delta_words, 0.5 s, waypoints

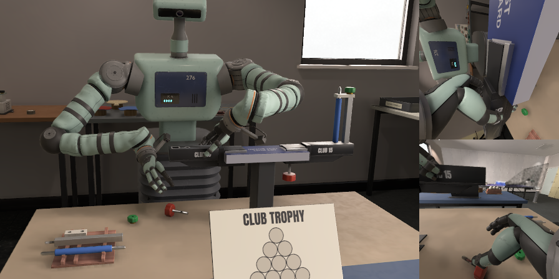R -121 400 1138, 65 71 -25, -26 -10 -96, 58, tips 13 4 105, 18 75 106, 3 75 105. L -9 278 1085, -65 75 -12, 18 0 -98, 34, tips 12 -13 105, 17 -59 105, 3 -59 105. Base. Camera 498, 0 22 98, 100 -2 0

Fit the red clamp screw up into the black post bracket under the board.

R right 7 down 9 away 6 tipaway 15 cw 5 tipleft 29 close 1t500500500i500500500 L right 2 up 1 away 1 ccw 1 close 15t502465489i500522492m501513495 B500500500
